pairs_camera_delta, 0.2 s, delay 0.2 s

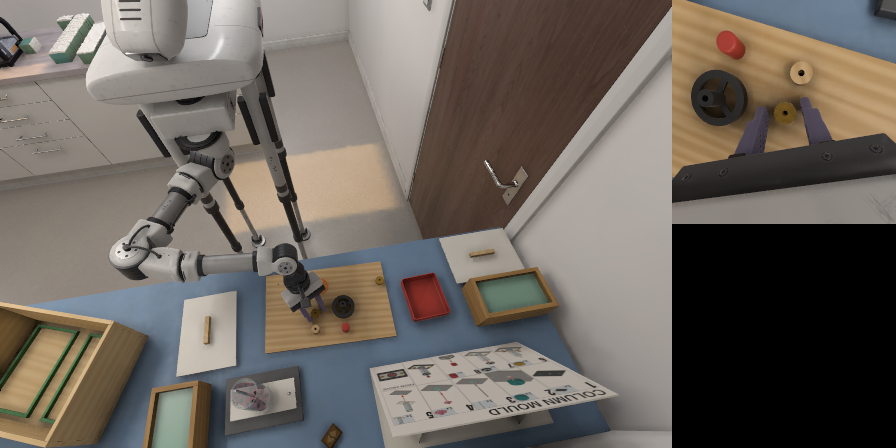R -62 263 916, 31 77 56, -80 53 -29, 40. Base. Camera 932, -5 -55 -83

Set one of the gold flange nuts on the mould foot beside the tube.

position x=+0 y=+0 z=+0 grip=-40 | base forward=+0 left=+0 turn_left=+0.0
